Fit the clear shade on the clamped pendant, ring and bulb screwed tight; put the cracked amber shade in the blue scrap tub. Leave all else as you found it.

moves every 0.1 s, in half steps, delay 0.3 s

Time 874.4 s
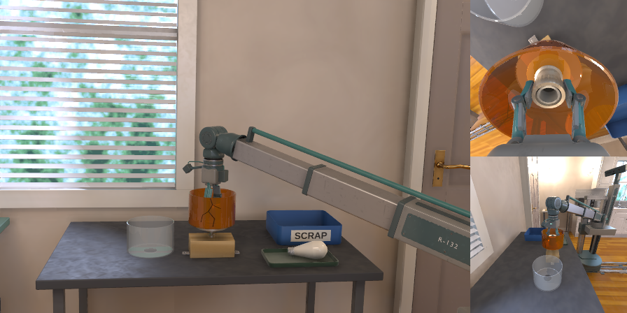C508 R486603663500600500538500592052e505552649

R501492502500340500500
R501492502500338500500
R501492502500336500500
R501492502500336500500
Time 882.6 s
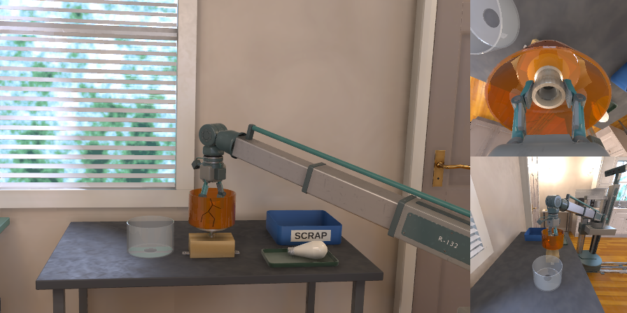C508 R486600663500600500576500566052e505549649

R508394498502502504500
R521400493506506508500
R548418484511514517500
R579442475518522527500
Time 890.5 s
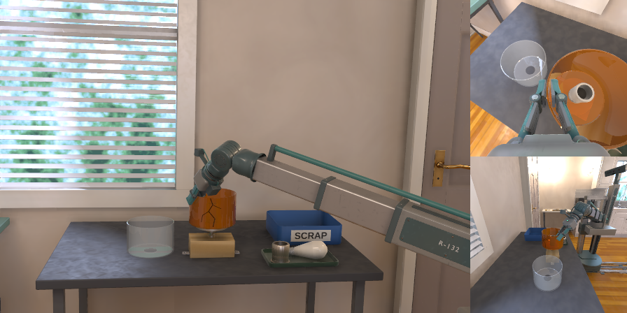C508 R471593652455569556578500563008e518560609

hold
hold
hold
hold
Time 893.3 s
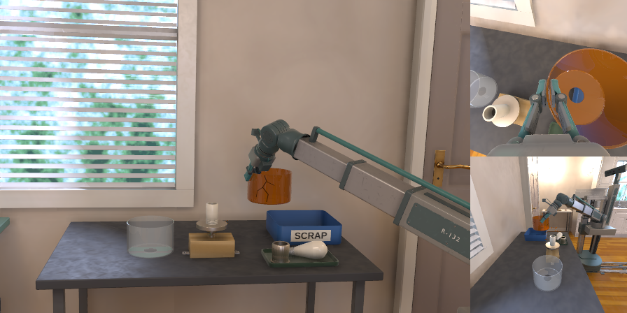C508 R518581690471570565592501540007e551548636

R608540582504518498500
R595540575503516496500
R571536555502512499500
R548530536501508497500
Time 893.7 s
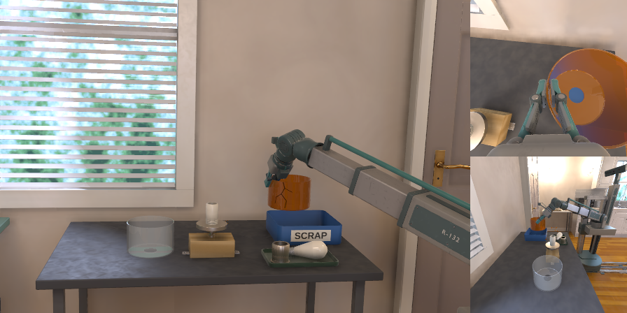C508 R536589705478570568595501530007e563555646

hold
hold
R505500502
hold
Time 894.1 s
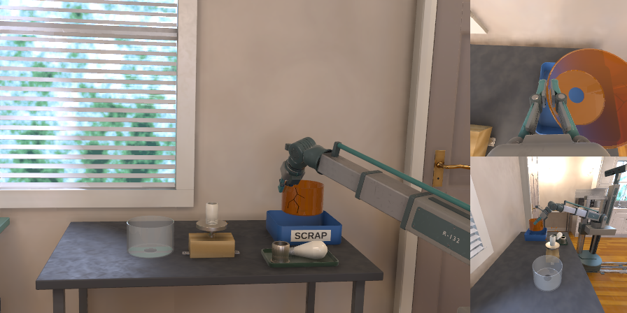C508 R547595714482569570597501524007e572561654

hold
hold
R499506498
R499520498
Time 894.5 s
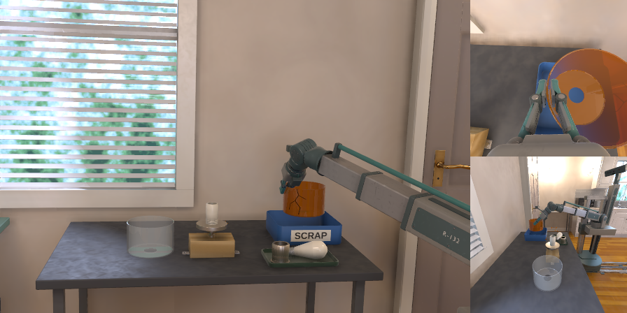C508 R548596714482569570597500524007e573562655

R500542500
R500560500
R502574499
R502580499
R502572499499500498500
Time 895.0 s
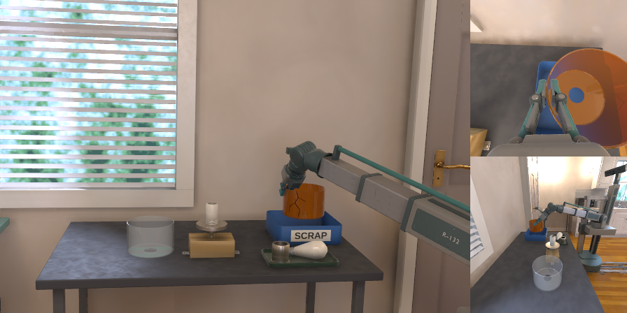C508 R548599714482569570597500524007e573565655

R500558500
R501540497
R501522497
R501510497
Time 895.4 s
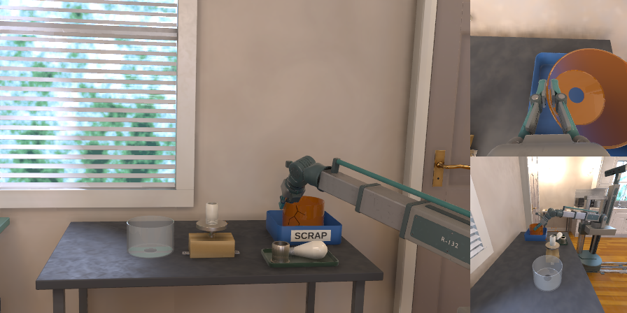C508 R548611714482569570597501524007e573576655

hold
hold
hold
hold
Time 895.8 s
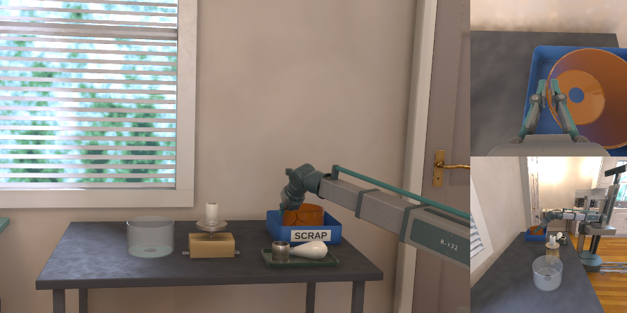C508 R548617714482569570597501524007e573580655

R500500500500500500523
hold
hold
hold
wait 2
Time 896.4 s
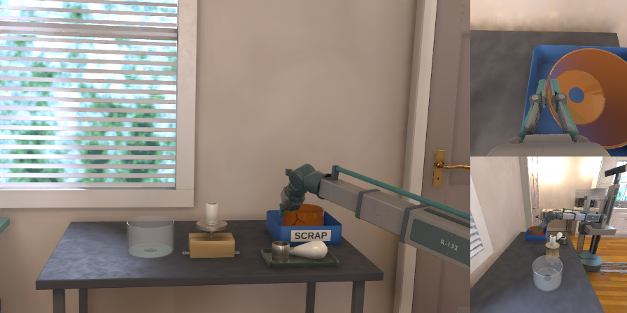C508 R548617714482569570597501524008e573581655

hold
hold
hold
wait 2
R500502500
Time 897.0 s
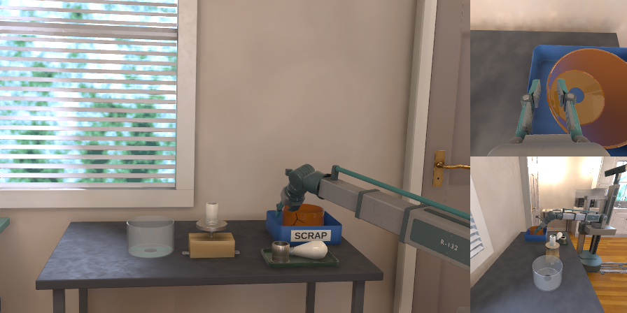C508 R548617714482569570597501524030e573581655

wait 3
R501486497
R502470490
R498444479500498500500
R489426470
R458424463500494500500
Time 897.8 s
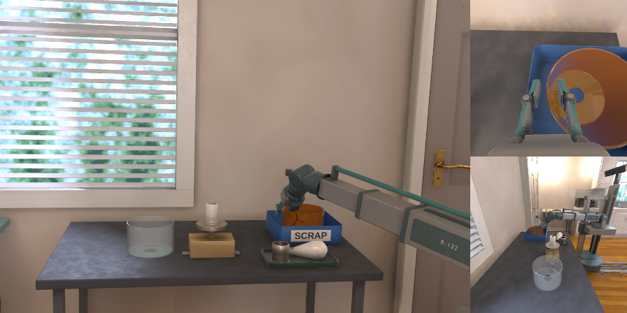C508 R548617714482569570597501524030e573581655

R423436461500492500500
R387452459500488500500
R362466459499486498500
R347472457498484501500
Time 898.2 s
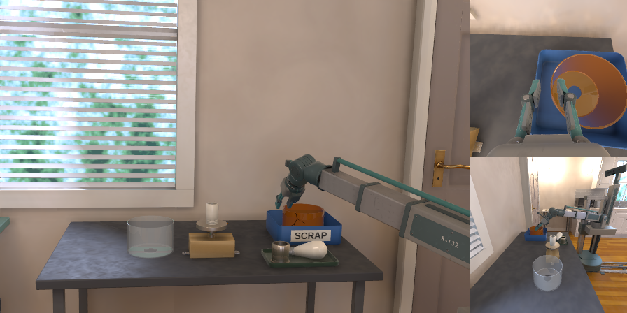C508 R546607710481569569597501525030e572572651

R345476456498482501500
R345480452498482501500
R346484447500482500503
R348490437500482500500
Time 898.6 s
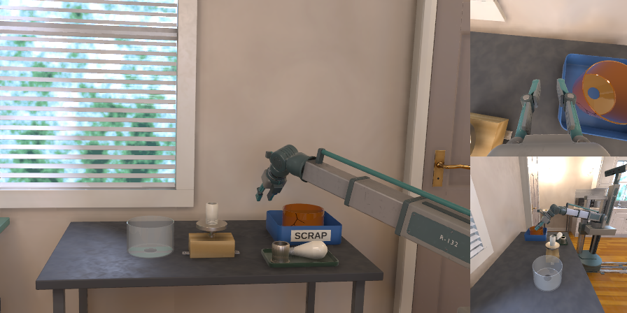C508 R526600704477570568595501532030e556566647

R351494429500480500500
R353498425501480502500
R352500423501480502500
R354500422501482502500
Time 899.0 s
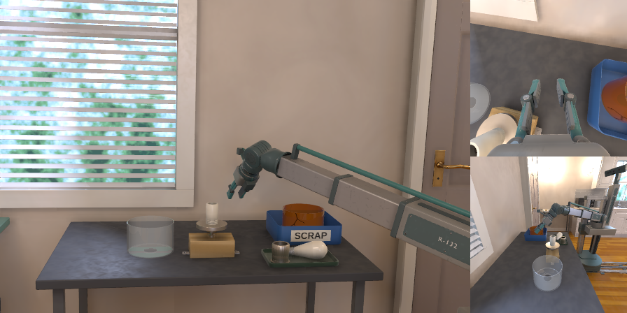C508 R501597695470570565591501541031e537563643

R354500422501482502500
R357502419503482501500
R359504415504480503500
R365512408504480503500
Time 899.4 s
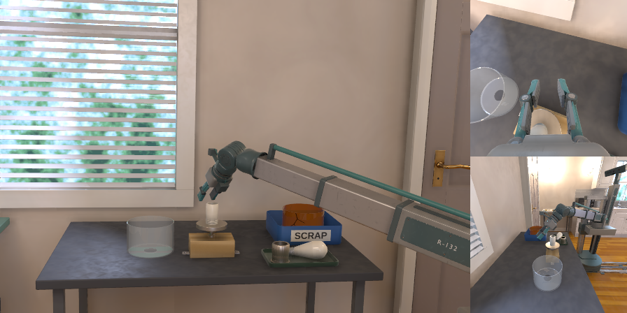C508 R477597683463570562586501551033e518562634

R369518403504480503503
R373524399504480503500
R380526398504480503500
R395532410504482503500
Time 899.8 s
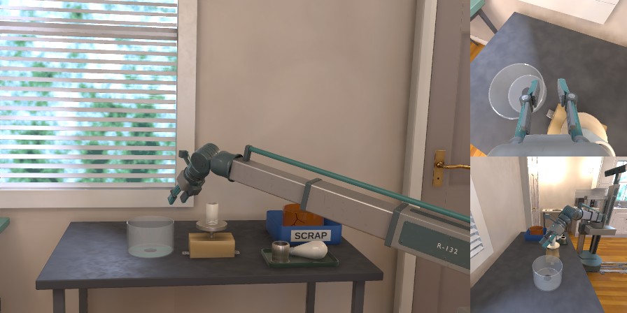C508 R455598670456568559581501559033e501563625

R415538427504486503500
R446540452501490502500
R470534473
R487520489
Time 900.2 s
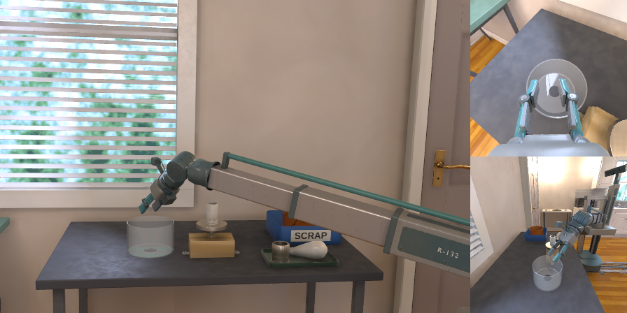C508 R435602654450567555574500567036e486568613

R495510496
hold
hold
hold
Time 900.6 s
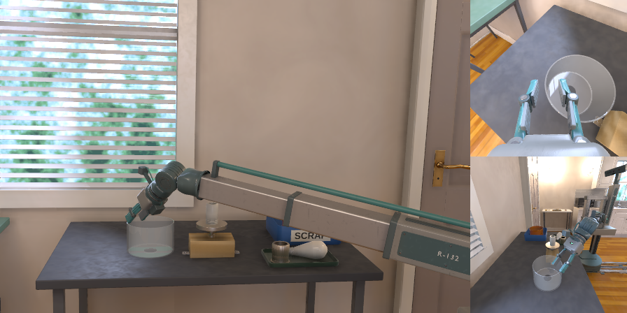C508 R428607648447566553571500570036e481573608

R498506501
R496512505
R490524507
R485534510
R481542512
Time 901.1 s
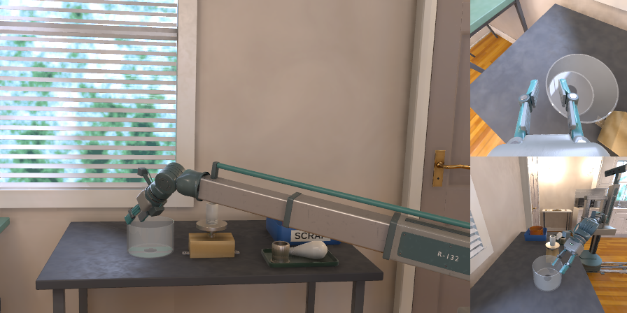C508 R428608648447566553571500571036e481574608

R481542512
R485536510
R490526507
R493516504
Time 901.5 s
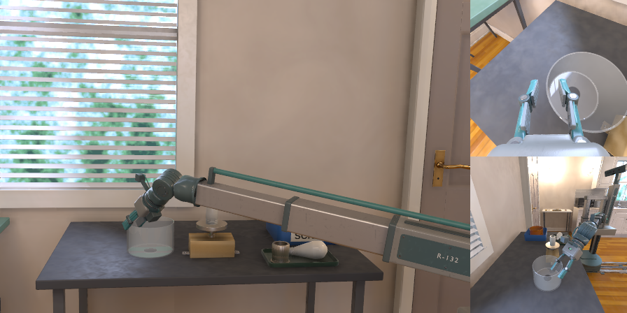C508 R425614649447566553571500571036e479578609

hold
hold
hold
R500500500500498500464
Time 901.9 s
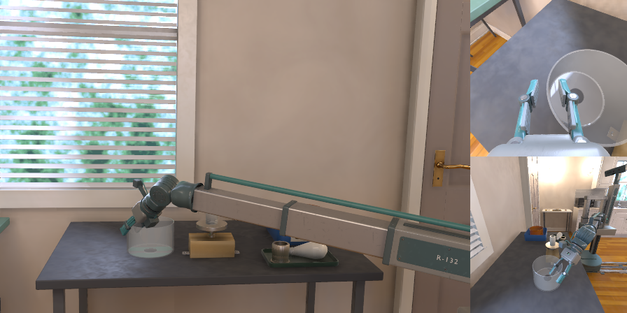C508 R423618651447566553571500571036e477582611

hold
hold
hold
hold
hold
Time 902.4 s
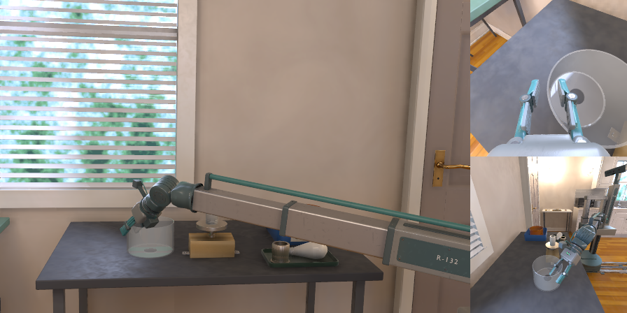C508 R423618650446566553570500571029e477582611

hold
hold
R500486500
R500468500
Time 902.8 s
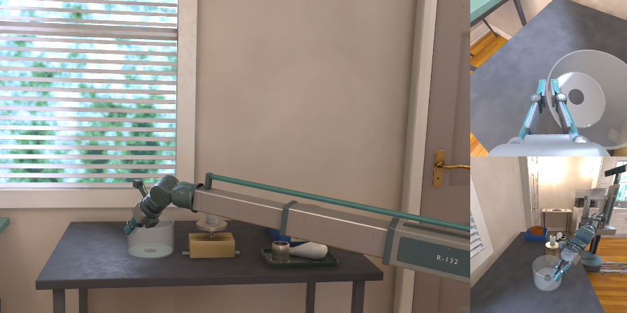C508 R423618651446566552570501571007e477582611

R504434503
R507402505504502498500
R514378511
R523364518504504498500
R534360523504504498500
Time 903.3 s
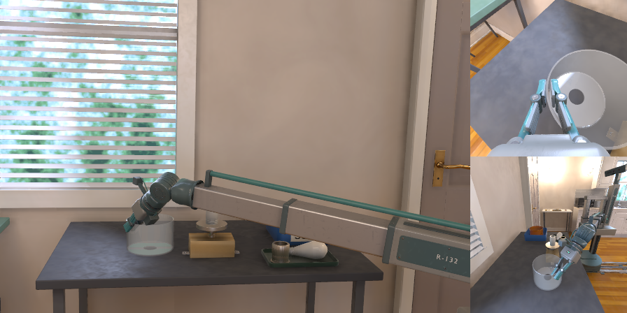C508 R423614651446566552570501571007e477579611

R544364524502506499500
R563374522502506499500
R581384517502506499500
R599398509502506499500
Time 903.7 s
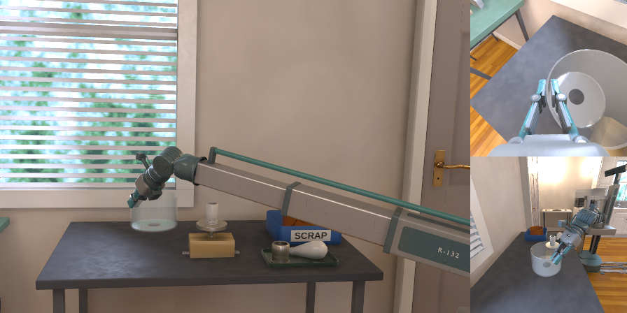C508 R426594653447566554572500570007e479561613

R612414503502508499500
R624436497502508499500
R630460489504508498500
R630484482
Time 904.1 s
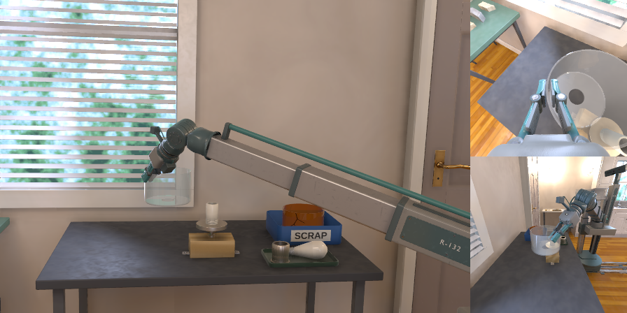C508 R438575656449566555574501567007e489544614

R622502480502504499500
R596520484502504499500
R566532488
R535536493
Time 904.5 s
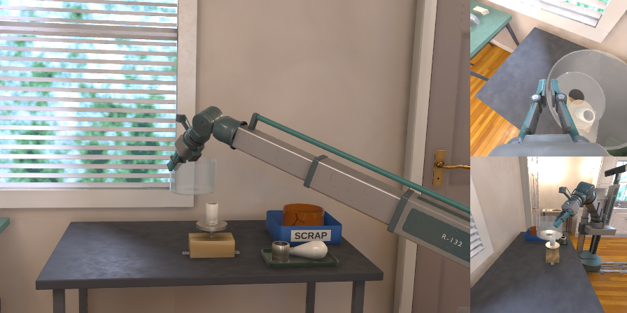C508 R458567655451566558577500564007e507538611

R516530496
R506518499
R502508499
hold
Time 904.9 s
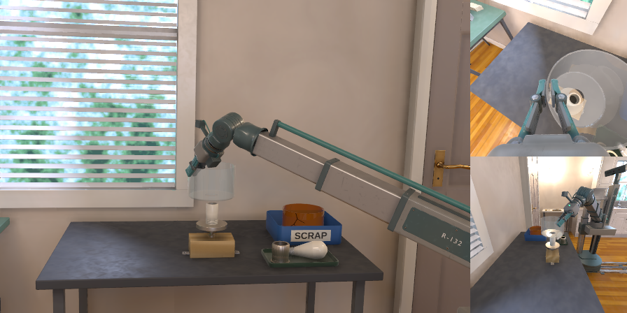C508 R471572653452566558578501563007e519543608

hold
hold
hold
hold
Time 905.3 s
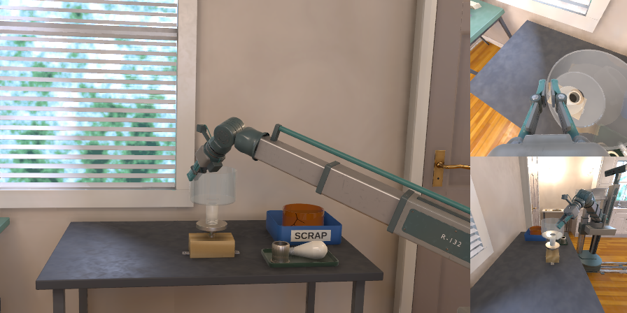C508 R471574653452566558578500563007e520545608

R501500497
R501504497
R501510497
R499516498
R499516498
R499514498
hold
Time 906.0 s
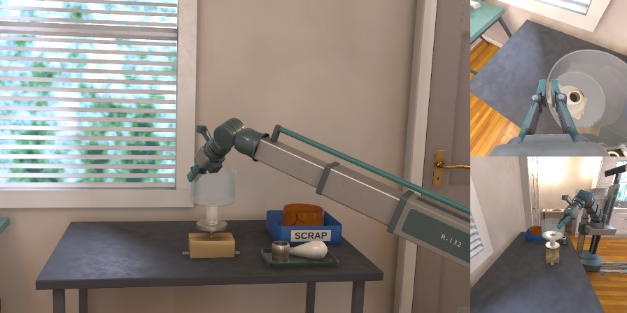C508 R471575652452566558578500563007e519546608

R502502499
R502498499503500496500
hold
hold
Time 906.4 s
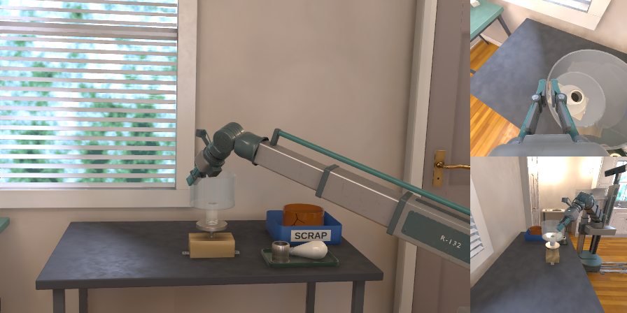C508 R471578652452566558578500563007e519548608

hold
R502504499
R502512499
R502528499
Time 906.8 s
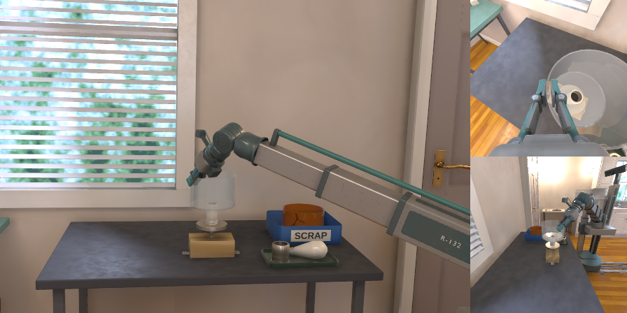C508 R471578652453566559578500563007e519548608

R502542499
R502552499
R500556500
R502550499
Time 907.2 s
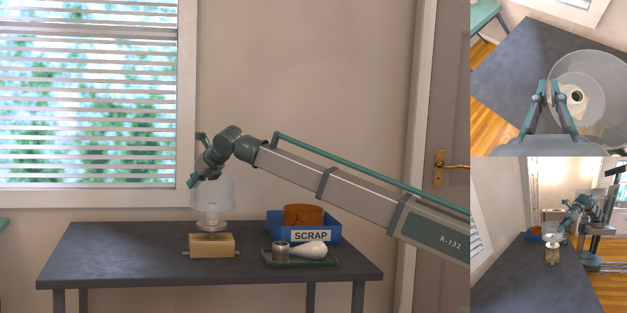C508 R471581652453566559578500563007e519550608

R502540499
R502528499
R502516499
hold
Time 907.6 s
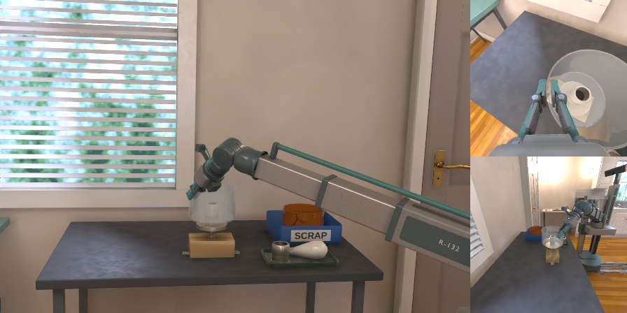C508 R471590652453566559578500563007e519558608

hold
R500500500
hold
hold
R500502500498500501523
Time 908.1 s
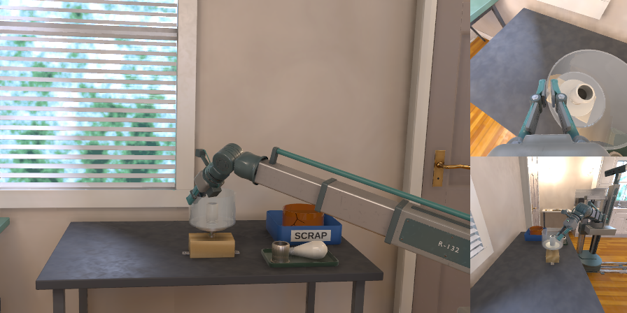C508 R471593652453566559578499563007e520561607

hold
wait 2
R500500500
hold
hold
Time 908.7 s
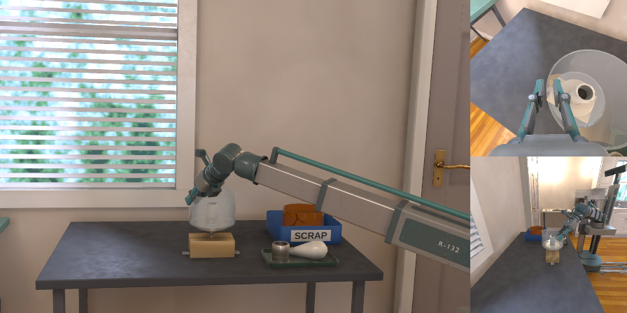C508 R471593652453566558578500563022e520561608

hold
R503488496
R507474492
R517448485497502499500
R532430479495504498506
R557426480485508497500
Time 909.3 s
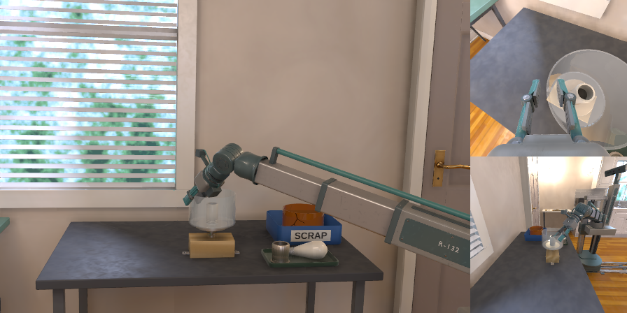C508 R471593652453566558578500563030e520561608

R585434481472514494514
R613456487459522490500
R632480490448528486510
R642510492444532484500
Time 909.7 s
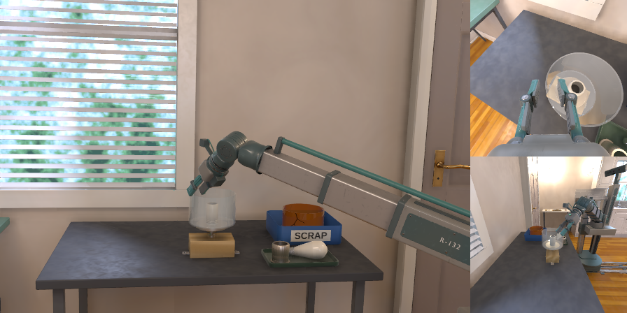C508 R476583649454568557579501561036e523552606

R647534492443534482509
R645552493447536480500
R641566495448536477508
R632582495452534477500
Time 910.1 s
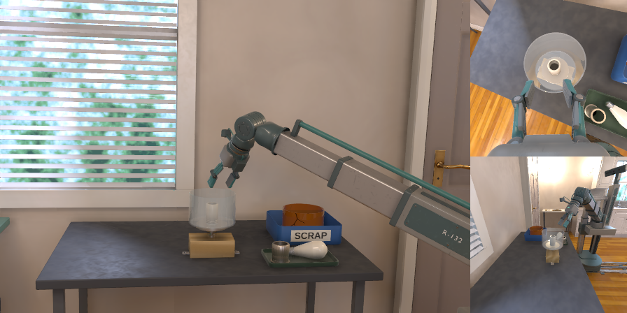C508 R495579647466583543587510549052e534540611

R626594496456534476506
R614604495463532476500
R604608496466528477503
R583604495475522482500
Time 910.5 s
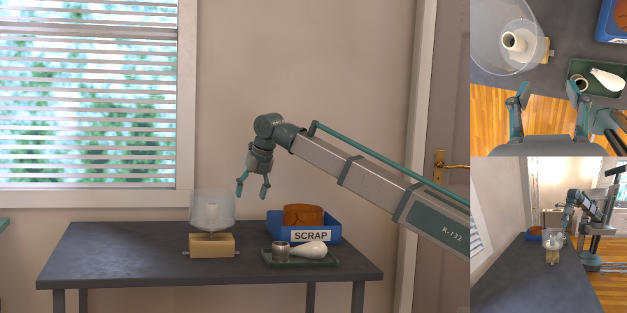C508 R518588646482596522595512528065e547543620

R562592497481516485500
R538570499488510490500
R520550499
R507528501
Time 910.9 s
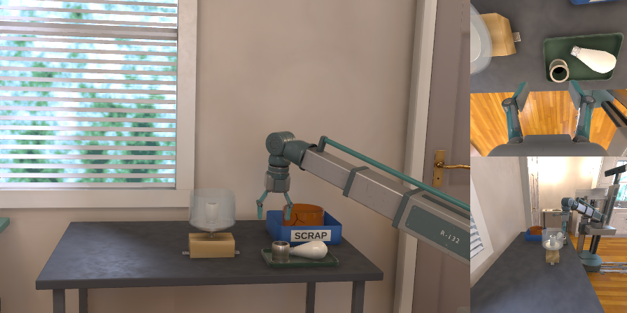C508 R535605646496600505599504510072e555556627

R502514499
hold
hold
hold
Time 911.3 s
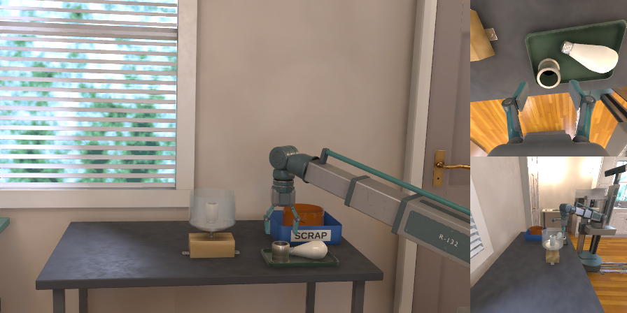C508 R540615645500600500600500506072e558564629

R500506500
R500516500
R502532499
R502546499
R502556499
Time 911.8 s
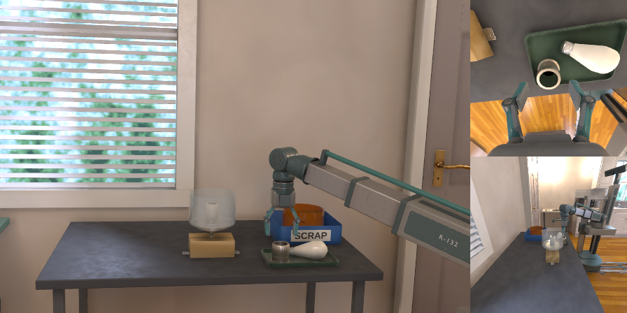C508 R540615645500600500600500506072e558564629

R502560499
R502550499
R502536499
R500520500
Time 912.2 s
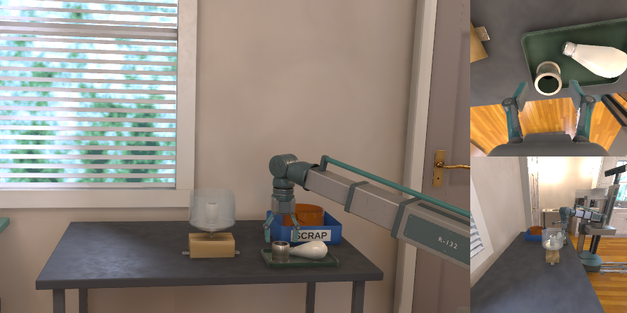C508 R540622645500600500600500506072e558570629

hold
hold
hold
hold
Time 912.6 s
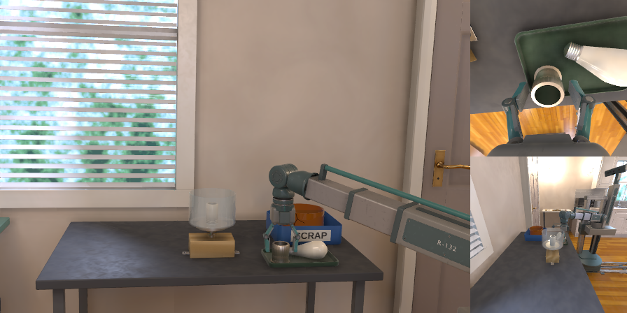C508 R540629645500600500600500506072e558576629

R500500500500500500474
hold
hold
hold
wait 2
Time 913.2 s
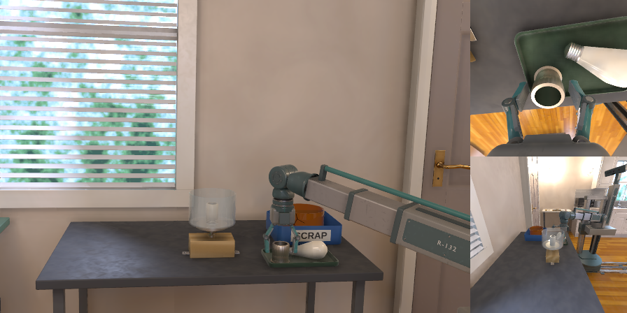C508 R540629645500600500600500506070e558576629

hold
hold
R500500500500500500492
hold
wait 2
